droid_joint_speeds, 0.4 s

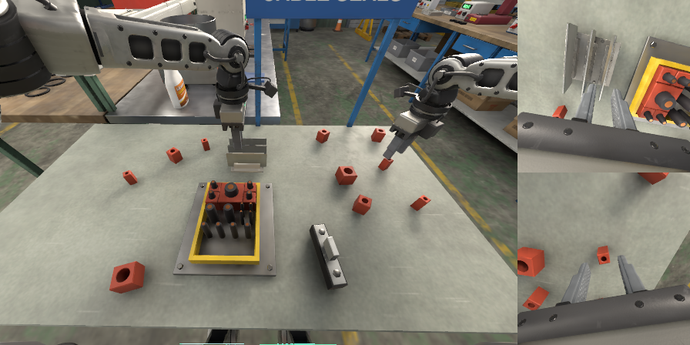R joints 107 54 -122 77 -76 75 -9, 505 -388 72, 0 0 -100, 44 -90 0, 43. L joints 105 15 -112 76 -71 77 -34, 506 56 106, 0 0 -100, -100 1 0, 24. Torso joints 409. Base. Head 0 49. Camera 118 0 419, 66 0 -75, 0 -100 0

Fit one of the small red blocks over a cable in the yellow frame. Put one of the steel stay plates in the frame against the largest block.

[-0.10, -0.01, -0.01, -0.01, -0.02, -0.10, 0.02, 0.61, -0.11, -0.01, -0.05, 0.00, -0.08, -0.11, 0.02, 0.78, 0.000, 0.000, 0.000, 0.000, 0.00, 0.00]
